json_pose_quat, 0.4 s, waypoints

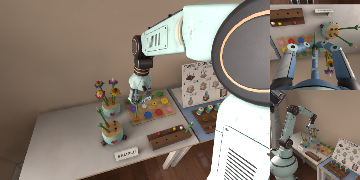R 404 71 1077, -12 12 -99, 54 84 4, 12, tips 0 -14 145, 11 6 145, -13 7 144. Base. Head -16 46. Camera 50 187 1533, 67 -19 -72, -28 -96 0
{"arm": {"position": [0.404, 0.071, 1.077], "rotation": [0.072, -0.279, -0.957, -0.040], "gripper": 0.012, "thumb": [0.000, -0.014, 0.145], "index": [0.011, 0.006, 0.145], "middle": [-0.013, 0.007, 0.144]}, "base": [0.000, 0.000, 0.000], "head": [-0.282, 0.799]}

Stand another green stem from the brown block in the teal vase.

{"arm": {"position": [0.449, 0.154, 1.083], "rotation": [0.096, -0.277, -0.954, -0.061], "gripper": 0.000, "thumb": [0.000, -0.002, 0.139], "index": [-0.007, -0.002, 0.134], "middle": [0.003, -0.002, 0.134]}, "head": [-0.282, 0.797]}
